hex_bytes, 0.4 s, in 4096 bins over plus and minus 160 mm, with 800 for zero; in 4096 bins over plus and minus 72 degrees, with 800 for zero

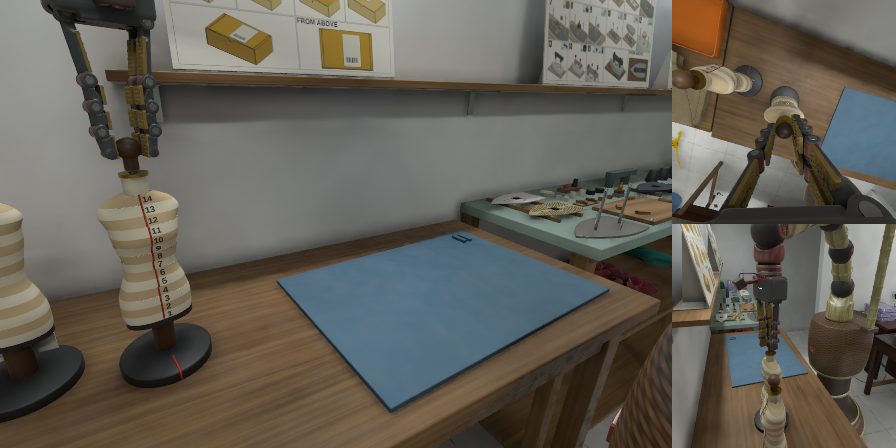R -241 47 409, -1 100 0, 66 1 75, 25. Camera 355, 0 34 94, 100 -1 0

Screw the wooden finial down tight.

8008048007FB809C5BD85
